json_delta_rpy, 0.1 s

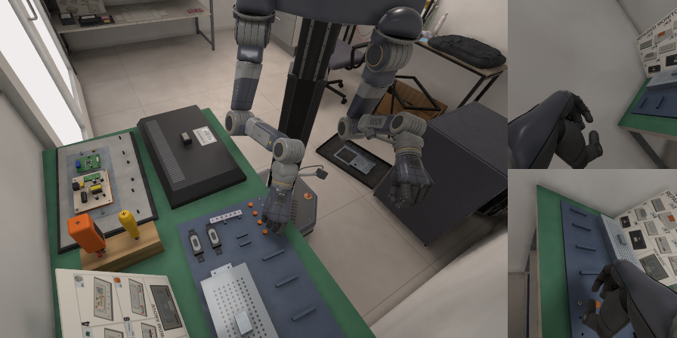R 533 -7 52, 0 0 -100, 100 3 0, 5, tips 18 33 106, 18 61 108, 6 44 74, -10 40 66, -21 39 60. L 500 270 210, 57 0 -82, -82 -1 -57, 6, tips 17 -32 107, 18 -62 108, 6 -43 74, -10 -40 66, -21 -39 59. Base. Camera 934 -50 749, -65 -8 -75, -21 98 7

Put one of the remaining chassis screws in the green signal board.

{"right": {"position": {"x": -0.1, "y": -0.5, "z": -7.6}, "rotation": {"roll": -0.2, "pitch": -0.2, "yaw": 0.3}}}
